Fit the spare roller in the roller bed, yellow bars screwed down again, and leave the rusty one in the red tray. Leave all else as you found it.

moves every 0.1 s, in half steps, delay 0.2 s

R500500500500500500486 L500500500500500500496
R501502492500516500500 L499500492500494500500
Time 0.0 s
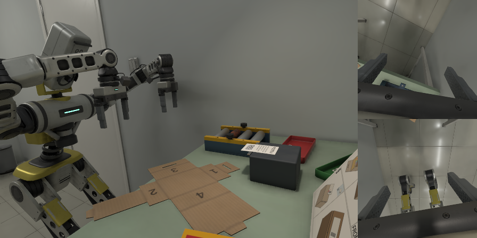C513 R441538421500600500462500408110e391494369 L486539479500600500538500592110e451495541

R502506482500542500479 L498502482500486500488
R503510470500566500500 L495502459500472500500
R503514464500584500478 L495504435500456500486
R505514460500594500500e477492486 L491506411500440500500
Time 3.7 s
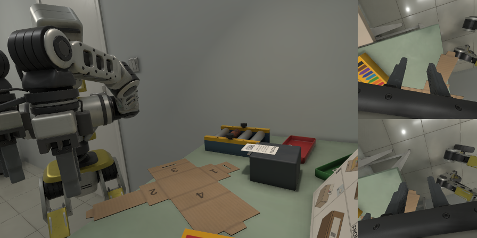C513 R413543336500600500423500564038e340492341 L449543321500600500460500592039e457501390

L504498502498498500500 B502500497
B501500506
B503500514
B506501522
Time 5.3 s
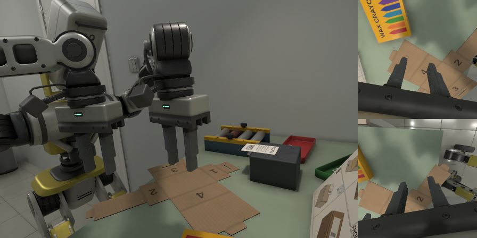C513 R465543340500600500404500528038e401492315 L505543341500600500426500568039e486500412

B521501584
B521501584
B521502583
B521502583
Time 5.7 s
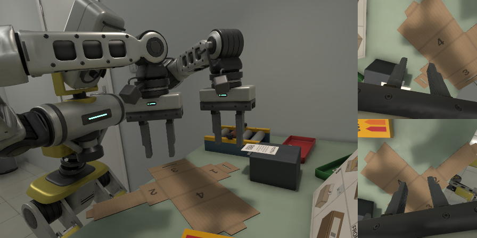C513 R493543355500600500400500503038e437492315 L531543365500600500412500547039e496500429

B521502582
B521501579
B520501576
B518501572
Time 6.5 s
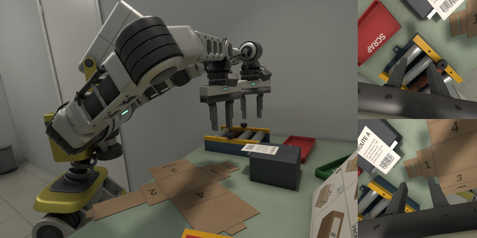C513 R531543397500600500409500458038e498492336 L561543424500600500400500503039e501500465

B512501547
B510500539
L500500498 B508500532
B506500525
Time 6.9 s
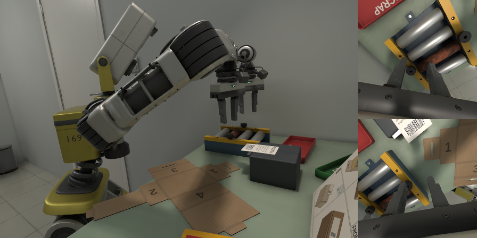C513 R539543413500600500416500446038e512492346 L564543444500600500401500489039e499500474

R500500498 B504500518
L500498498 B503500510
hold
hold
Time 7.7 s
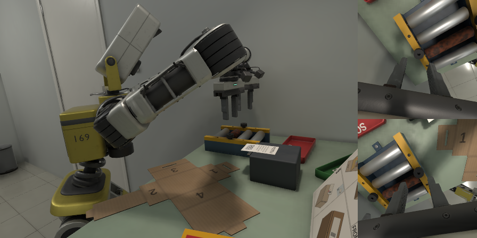C513 R542543423500600500421500439038e521492354 L565543455500600500402500480039e498500479

R498520500500540500500 L500502500500502500500
R496532500500560500500 L498512500500518500500
R496538500500576500500 L498526502500538500500
R496542502500580500500e498494502 L496546504500562500500
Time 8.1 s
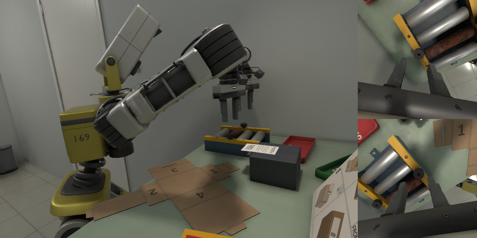C513 R542547423500600500407500462038e521492353 L565544455500600500401500486039e498500480

R498542502500572500500e498494504 L494558501500576502500
R498540502500546500500 L496556502500558500500
R500538500500518500500 L498548500500530500500
R500530500500504500500 L500536500
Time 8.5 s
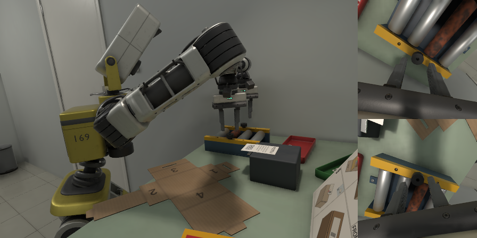C513 R541556423500600500401500511038e521492354 L564555456500600500405500531039e499503486

R500522500 L500526500500502500500
R500512500 L500516500
R500506500500500500478 L500508502500500500477
L500502500
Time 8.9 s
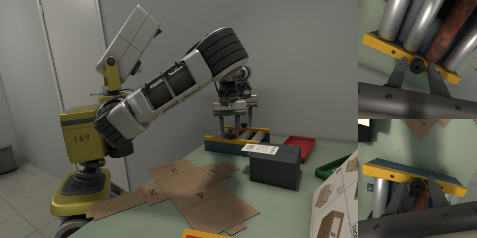C513 R541561423500600500401500513038e522494354 L564561456500600500406500535039e499505488

hold
hold
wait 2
R500500500500484500500 L498500500500484500500
R500500500500464500500 L500500502500464500500
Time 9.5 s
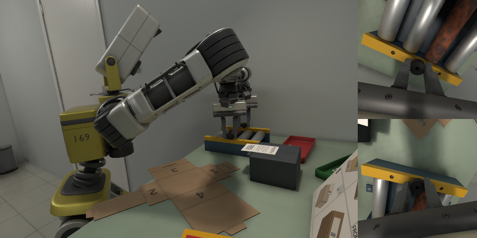C513 R541561423500600500401500513025e522494354 L564561456500600500407500535025e499506488

R500500500500432500500 L500500502500432500500
R500500500500406500500e506514495 L500500500500404500500
R500500500500392500500 L500500500500390500500
R500500500500390500500 L500500500500390500500
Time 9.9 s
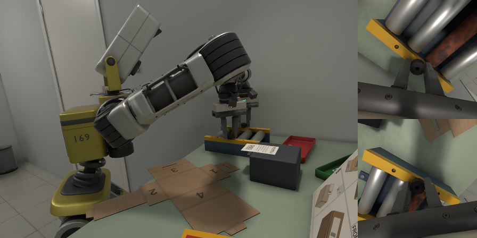C513 R541561423500600500406500467025e523496354 L564561456500600500401500489025e499505487

R500500500500390500500e506518495 L500500502500390500500
R500500500500388500500 L500500502500388500500
R500500500500388500500 L500500502500388500500e497488490
R500500498500394500500 L500500502500394500500
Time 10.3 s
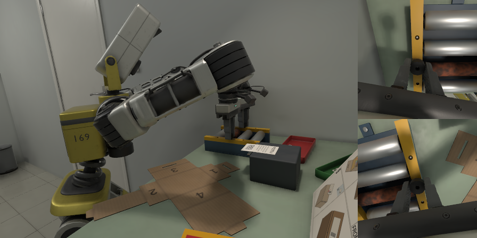C513 R541561423500600500460500408025e525501353 L564561455500600500440500420025e499503486

R502500498500416500500e502510496 L500500502500416500500
R502500498500450500510 L500500502500450500510
R502500500500520500507 L500500502500518500508
R500500500500584500500 L500500500500584500500
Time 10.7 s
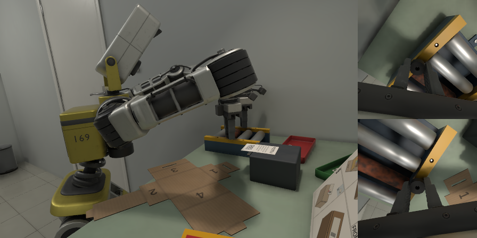C513 R541561423500600500517500402028e526503352 L564561455500600500494500400028e498501485

R498500500500614500500e494482501 L500500500500616500500
R498500500502620500500 L500500500500620500500
R500500502502620500500e492478503 L500500500500620500500
R500500500500620500500 L500502498500620500500
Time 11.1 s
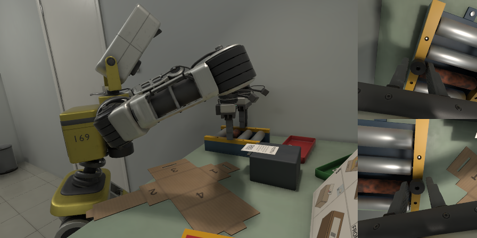C513 R541561423500600500449500414032e525500352 L564561456500600500430500428033e498503487

R500500500500620500500e489474507 L500500500500620500500
R500500500500616500500 L500500500500616502500
R500500500500592500500 L500500500500590502500e502504496
R500500500500552500490 L500500500500552500489
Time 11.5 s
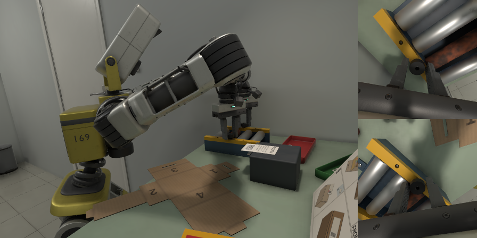C513 R541561423500600500401500485032e523495354 L564561456500600500400500508033e499506488

R500500500500480500500 L500498500500480498500
R500500500500416500500 L500500500500416500500
R500500500500386500500e508520495 L500500500500384500500
R500500500500378500500 L500500500500378500500
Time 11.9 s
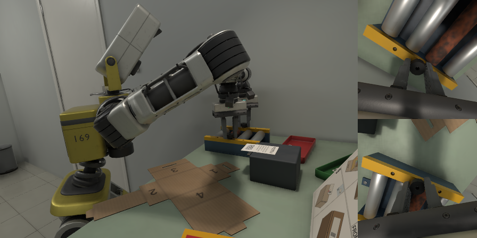C513 R541561423500600500402500478025e523496353 L564561456500600500400500501026e499505487

R500500500500378500497 L500500500500378500500
R500500500500380500500e506518497 L500500500500380500500
R500500500500380500500 L500500500500380500500
R500500500500384500500 L500500502500384500500e497486490
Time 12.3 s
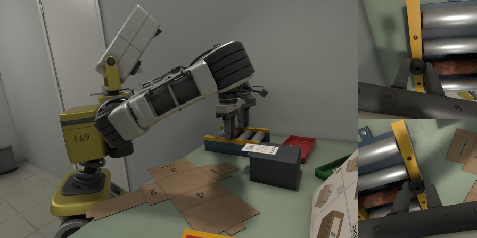C513 R541561423500600500456500410025e525501353 L564561456500600500437500423026e499503486

R500500500500410500500 L502500502500410500500
R500500500500448500507 L502500502500448500510
R500500498500520500500 L502500502500518500507
R500500500500584500500e494482499 L502500502500584500500
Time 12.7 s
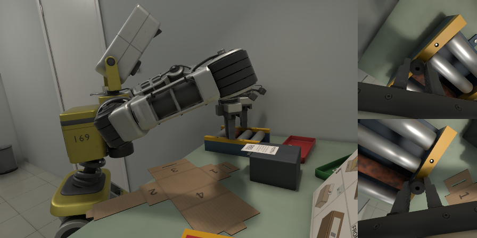C513 R541561423500600500520500402032e526504352 L564561455500600500496500400028e498501485

R500500500500614500500 L500500500500616500500
R500498500500620500500 L498500500500620500500
R500500500500622500500e492478503 L498502500500620500500
R500500502500620500500 L500500500500620500500
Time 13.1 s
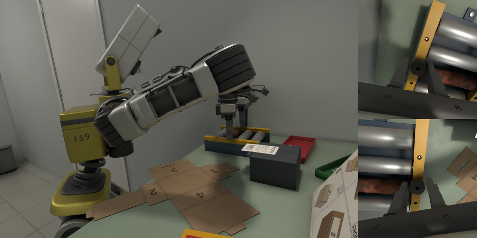C513 R541561423500600500449500414032e525500353 L564561456500600500430500428033e499503486

R498500502500620500500 L500498500500620500500
R500500500500616500500e490478503 L500500500500616500500
R500500500500590500500 L500502500500590500500
R500500500500552498490 L500500500500552500489
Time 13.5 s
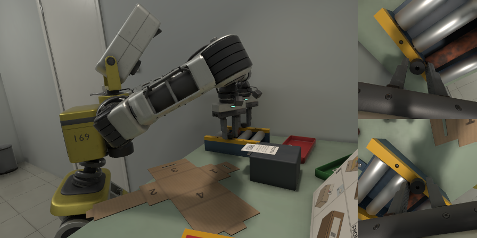C513 R541561423500600500401499485032e523496354 L564561456500600500400500508033e499505488

R500500500500480498500 L500500500500482500500
R500500498500416500500 L498500500500416500500e497486494
R500500498500386500500 L500500500500384500500
R500500498500380500496e506518495 L500500500500378500500
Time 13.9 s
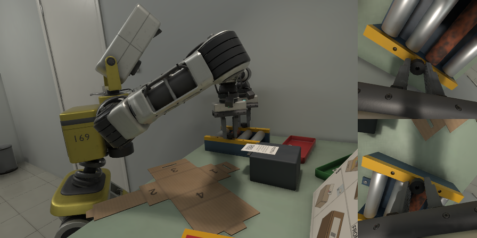C513 R541561423500600500403500478026e523496354 L564561456500600500400500502026e499505488

R500500500500378500500 L500500500500378500500
R500500500500378500500 L500500500500380500500
R502500498500380500500e506518497 L500500500500380500500
R502500498500386500500 L500500500500384500500
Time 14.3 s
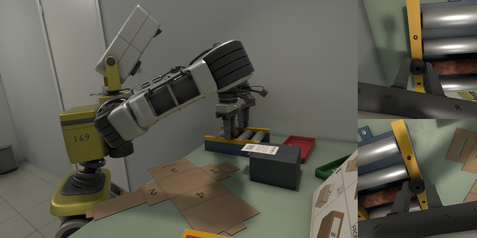C513 R541561423500600500457500410026e525501353 L564561456500600500437500423026e498503486

R502500498500410500500 L502500500500408500500
R502500498500448500510 L502500502500448500510
R502500500500520500507 L502500502500520500507
R500500500500584500500e494482501 L500500500500584500500
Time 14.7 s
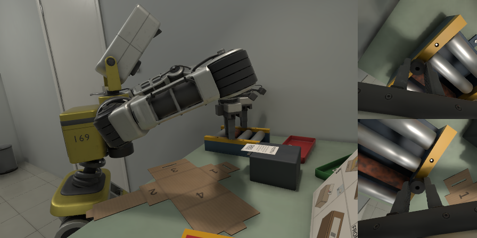C513 R541561423500600500520500402028e526504352 L564561456500600500497500400036e498502485

R500500500500614500500 L498500500500614500500
R500500500500620500500 L500500500500620500500
R500500500500622500500e492478503 L500500500500622500500e504504502
R500500500500620500500 L500500500500622500500
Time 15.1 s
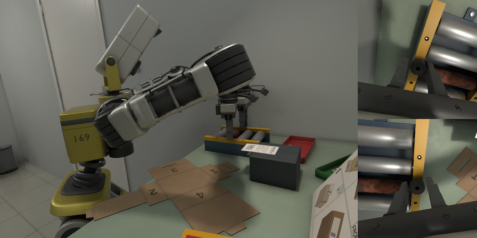C513 R541561423500600500449500414033e525501353 L564561456500600500431500428033e499503487

R498500502500620500500 L500498500500620500500
R500500500500616500500e492478505 L500502500500614502500
R500500500500590500500 L500500500500590500500
R500500500500552500489 L500500500500552500490
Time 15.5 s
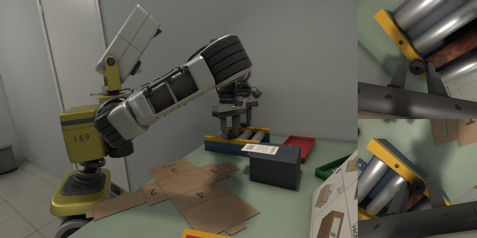C513 R541561423500600500401500485033e523496354 L564561456500600500400500508033e499505488

R500500500500480500500 L500500500500480500500
R500500500500416500500 L500500500500416500500
R500498500500386500500e506518495 L498500500500386500500
R500498500500380500500 L500500500500378500500
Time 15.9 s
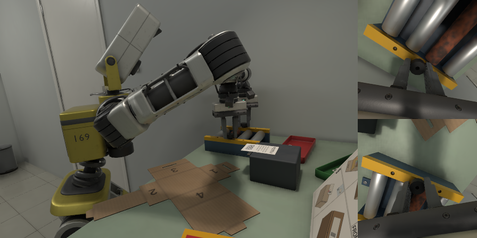C513 R541561423500600500403500478025e524497354 L564561456500600500400500501026e499505488

R500498500500378500500 L500500500500378500496
R500498500500378500500e506518495 L500500500500380500500e497486490
R500498500500380500500 L500500500500380500500
R500498500500386500500 L502500500500384500500
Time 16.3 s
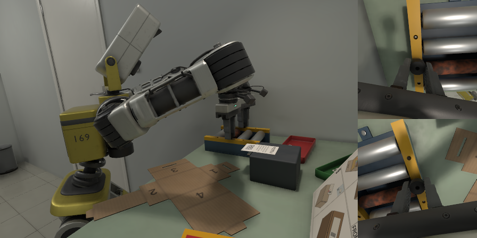C513 R541561423500600500457500410025e525501353 L564561456500600500437500423026e498503486

R500496500500410500500 L502498500500410500500
R500494498500440500500e500502498 L502496502500440500500
R500494498500470500500 L502494502500470500500
R500494500500490500500
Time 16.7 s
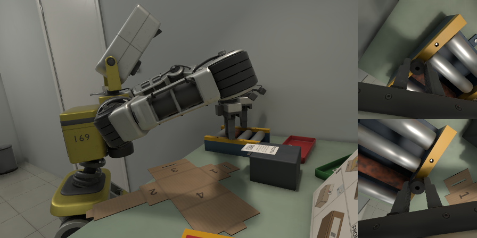C513 R541561423500600500522500402025e526504352 L563561455500600500498500400026e498501485

L502494502500498498500
hold
hold
R500496498500550500510 L502498502500550498510
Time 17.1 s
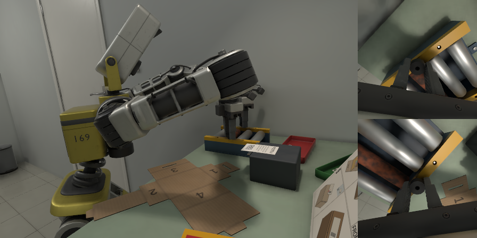C513 R541561423500600500526500404025e526504352 L563561455500600500503500400026e498501485

R500498498500600500507 L502500502500600498507
R500502500500620500500e494482501 L502500500500620500500
R500504500500620500500 L500502500500620500500
R500502500502620500500e492478503 L498502500500620500500
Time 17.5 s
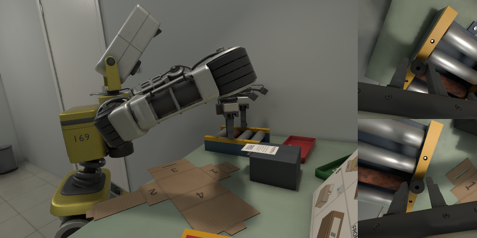C513 R541561423500600500469500405032e525501353 L564561456500600500448500414033e498503486

R498502500502620500500 L500500500500622500500
R498500500500620500500 L500500498500622500500
R500500500500614502500e491478507 L500500500500614500500e502504500
R500500502500590500500 L500500500500590500500
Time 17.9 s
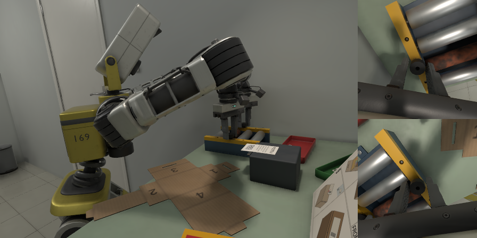C513 R541561423500600500407500464032e524497353 L564561456500600500401500487033e499505488

R500500500500552500490 L500498500500552500489
R500500500500480500500 L500500500500480500500
R500500500500416500500 L500500500500416500500
R500500500500386500500e508520495 L500500500500386500500
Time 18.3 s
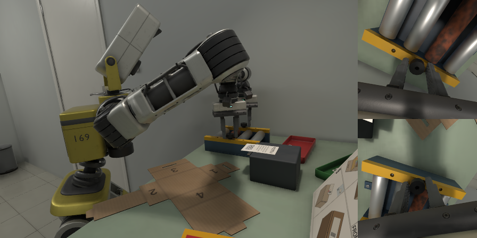C513 R541561423500600500400500504026e523494354 L564561456500600500404500528026e499505488

R500500500500380500500 L500500500500380500500
R500500500500380500496 L500500500500378500500
R500500500500380500500e506518497 L500500500500378500500
R500500500500380500500 L500500500500380500500
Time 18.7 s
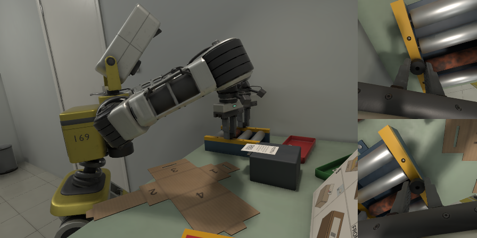C513 R541561423500600500437500422026e525500353 L564561456500600500421500439026e499504487

R500500498500384500500 L502500500500384500500e497488488
R500500498500408500500 L502500500500410500500
R500500498500448500510 L502500502500448500510
R500500500500520500507 L502500502500518500507
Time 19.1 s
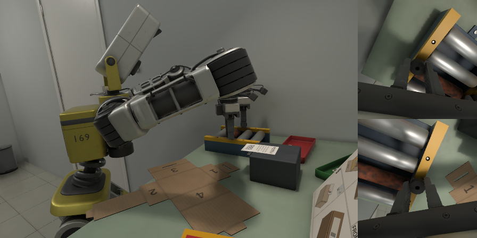C513 R541561423500600500513500401026e526503352 L564561455500600500489500401026e498501485

R502500500500584500500e494482503 L500500500500584500500
R500500500500614500500 L500500500500616500500
R500500500500620500500 L500500500500620500500
R500500500500620500500e492478503 L500500500500620500500
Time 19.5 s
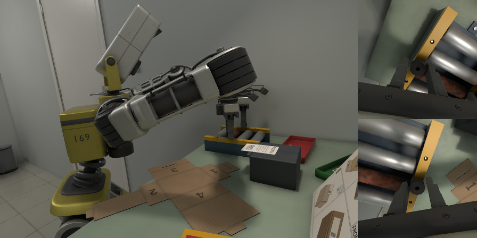C513 R541561423500600500480500402033e526502352 L564561456500600500458500409033e498502486

R500498500500620500500 L498502500500620500500
R500498502502620500500 L498500500500620500500
R500500500502616500500e492480505 L500500500500616500500e504504500
R500502500500592500500 L502500500500590500500
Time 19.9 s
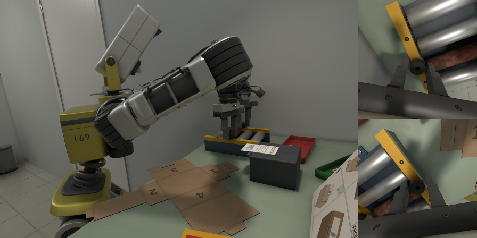C513 R541561423500600500407500464033e524497353 L564561456500600500401500487033e499505488

R500500500500552500489 L500498500500552500490
R500500500500480500500 L500500500500480500500
R500500500500416500500 L498500500500416502500
R500500500500386500500e508520495 L500500500500386502500
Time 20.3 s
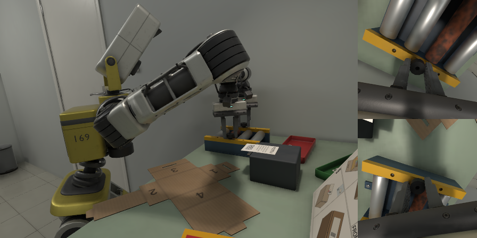C513 R541561423500600500400500505025e523495354 L564561456500600500404500528026e499505488

R500500500500380500500 L500500500500380500496
R500500500500378500500 L500500500500378500500
R500500500500378498500e506516497 L500500500500380500500
R500500500500380500500 L500500500500380500500
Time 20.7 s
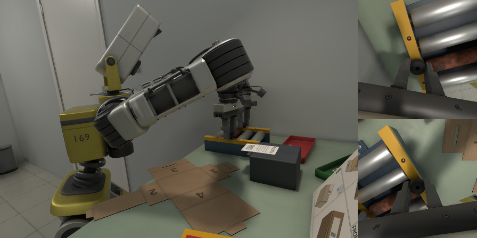C513 R541561423500600500438500422025e525500353 L564561456500600500421500438026e499504487

R500500500500384500500 L502500500500384500500e497488488
R500500498500410500500 L502500502500410500500
R500500498500448500510 L502500502500448500510
R500500500500520500507 L502500502500518500507
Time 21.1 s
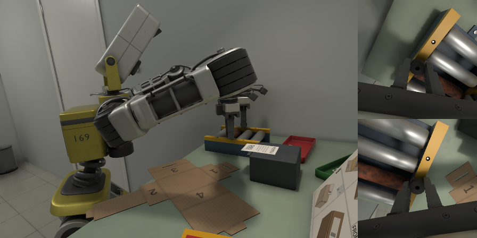C513 R541561423500600500513500401025e526504352 L564561455500600500489500401026e498501485

R500500500500584500500e494482501 L502500502500584500500
R500500500500614500500 L500500500500616500500
R500500500500620500500 L498500500500620500500
R500500500500620500500e492478503 L498502498500620500500
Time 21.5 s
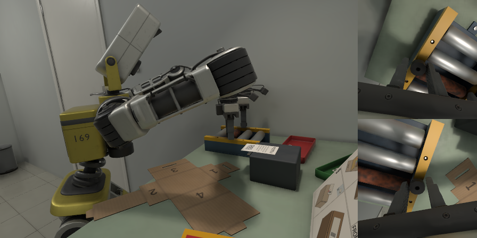C513 R541561423500600500480500402032e526503352 L564561456500600500458500409033e498502486

R500498500500620500500 L500502500500620500500
R500500500500622500500 L500498500500620500500
R500500500500616500500e492478505 L500500500500616500500
R500500500500590500500 L500500500500590500500
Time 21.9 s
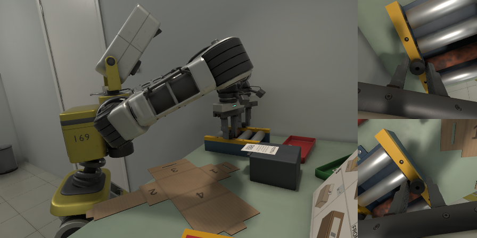C513 R541561423500600500407500464032e524497353 L564561456500600500401500487033e499505488

R500500500500552500490 L500500500500552500489
R500500500500480500500 L500500500500480500500
R500500500500416498500 L498500500500416500500e496488496
R500500500500386500500 L500500500500386500500
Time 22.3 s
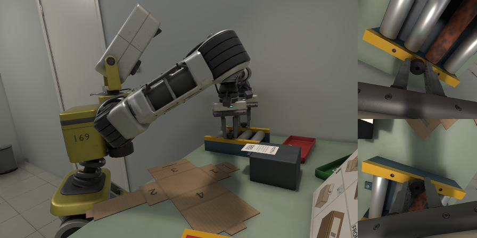C513 R541561423500600500400500497026e523495354 L564561456500600500402500520026e499506488

R500500500500380500496e506518497 L500500500500380500500
R500500500500378500500 L500500500500378500500
R500500500500378500500 L500500500500378500500
R500500500500380500500e506518497 L500500500500380500500
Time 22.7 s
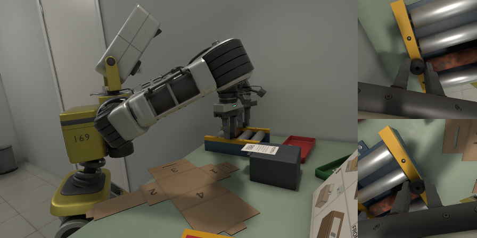C513 R541561423500600500438500422026e525500353 L564561456500600500421500439026e499504487

R500500500500386500500 L500500500500384500500
R500498500500410500500 L502498502500410500500
R500496500500440500500 L502496502500440500500e497490492
R500494498500470500500 L502496502500468500500
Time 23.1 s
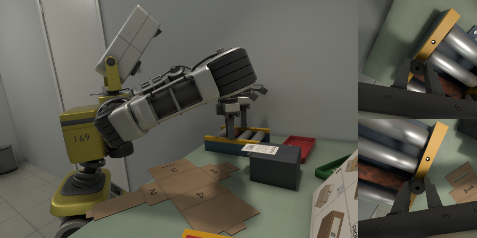C513 R541561423500600500513500401026e526504352 L564561455500600500489500401026e498502486

R500494498500490500500
hold
hold
R500498498500550500510 L502498502500550498510
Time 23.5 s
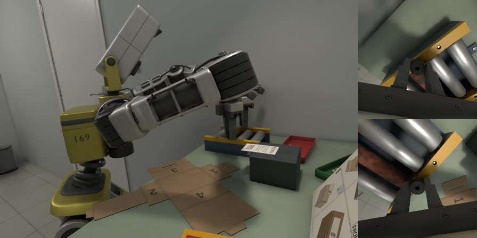C513 R541561423500600500527500404026e526504352 L564561455500600500504500400026e498501485

R500500498500600500507e494480501 L502500502500600498507
R500500500500622500500 L500502500500620500500
R500500500500622500500 L500502500500622502500
R500500500502620500500e492480503 L500502500500622500500
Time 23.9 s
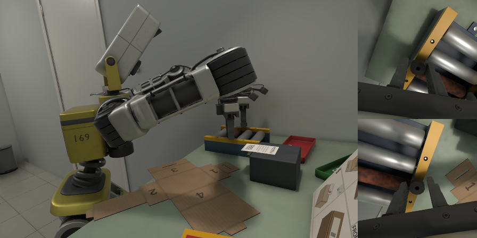C513 R541561423500600500469500405036e525501352 L564561456500600500448500414033e498502486

R500500500502620500500 L500500500500620500500
R498500502500620500500 L498498500500620500500
R500500500500616500500e491478507 L500500500500616500500
R500500500500590500500 L500502500500590500500
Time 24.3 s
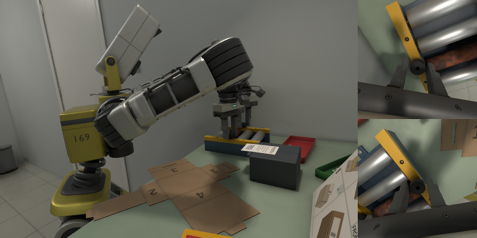C513 R541561423500600500407500464033e524497353 L564561456500600500401500487033e499505488

R500500500500552500489 L500500500500550500489
R500500500500480500500 L500500500500480500500
R500500500500416500500 L500500500500416500500e497488494
R500500500500384500500 L500500500500386502500
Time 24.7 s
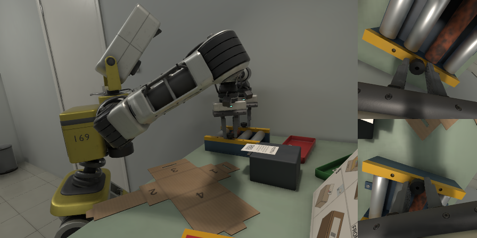C513 R541561423500600500400500497026e523495354 L564561456500600500402500520026e499506488

R500500500500380500500e506518495 L500500500500380500500
R500500500500380500500 L500500500500378500500
R500500500500380500500 L500500500500378500500
R500500500500380500500e506518497 L500500500500380500500
